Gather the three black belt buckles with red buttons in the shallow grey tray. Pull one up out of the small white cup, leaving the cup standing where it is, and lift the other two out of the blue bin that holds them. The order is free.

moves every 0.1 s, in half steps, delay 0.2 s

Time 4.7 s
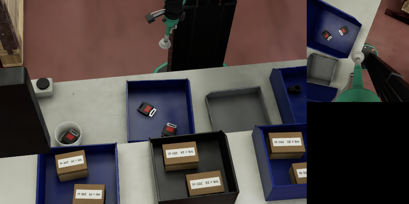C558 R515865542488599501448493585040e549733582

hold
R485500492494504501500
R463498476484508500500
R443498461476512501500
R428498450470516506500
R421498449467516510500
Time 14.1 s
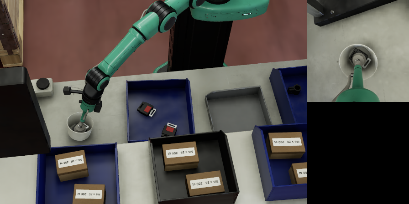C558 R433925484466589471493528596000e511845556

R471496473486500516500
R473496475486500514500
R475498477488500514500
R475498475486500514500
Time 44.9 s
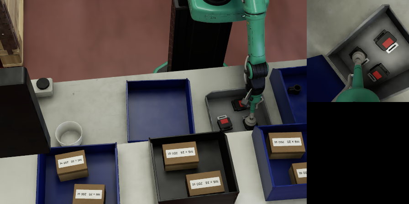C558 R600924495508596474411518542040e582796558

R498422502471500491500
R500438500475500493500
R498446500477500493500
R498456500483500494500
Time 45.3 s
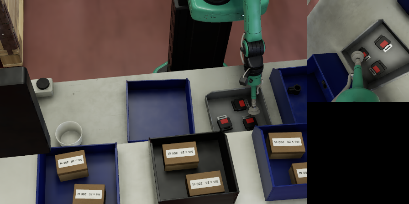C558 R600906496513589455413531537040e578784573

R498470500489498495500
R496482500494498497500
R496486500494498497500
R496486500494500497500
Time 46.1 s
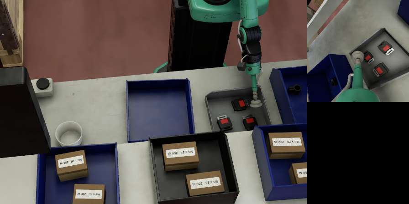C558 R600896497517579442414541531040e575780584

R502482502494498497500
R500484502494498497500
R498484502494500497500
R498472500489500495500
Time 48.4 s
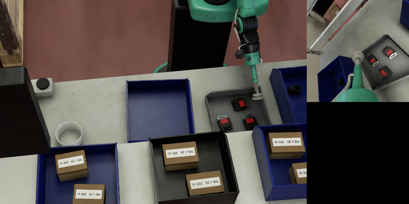C558 R599885497520570431416549525040e573777593

done
